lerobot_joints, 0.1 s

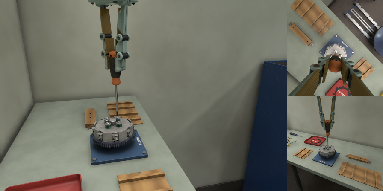R joints 3 32 99 0 48 100, 797 -41 274, 1 0 -100, -97 23 -1, 31. Torso joints 153. Base. Camera 429 524 395, 42 -85 -32, -90 -44 0
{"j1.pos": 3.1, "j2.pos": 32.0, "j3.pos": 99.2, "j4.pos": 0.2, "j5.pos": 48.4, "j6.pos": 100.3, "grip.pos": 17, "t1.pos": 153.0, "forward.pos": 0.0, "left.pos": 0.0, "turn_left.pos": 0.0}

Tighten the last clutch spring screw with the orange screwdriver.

{"j1.pos": 2.9, "j2.pos": 32.3, "j3.pos": 98.7, "j4.pos": -0.1, "j5.pos": 49.1, "j6.pos": 80.1, "grip.pos": 12, "t1.pos": 153.0, "forward.pos": 0.0, "left.pos": 0.0, "turn_left.pos": 0.0}
